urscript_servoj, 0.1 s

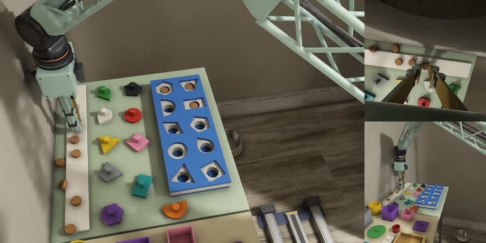R joints 36 58 71 2 49 -36, 828 -566 822, 3 0 -100, 0 -100 0, 22. Torso joints 92. Camera 639 133 1644, -11 -61 -79, -98 19 0
servoj([0.6235, 1.0193, 1.2354, 0.0270, 0.8615, -0.6358])
rq_move(222)
set_torso([0.092])

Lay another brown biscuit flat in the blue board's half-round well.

servoj([0.6277, 1.0020, 1.2526, 0.0274, 0.8613, -0.6403])
rq_move(223)
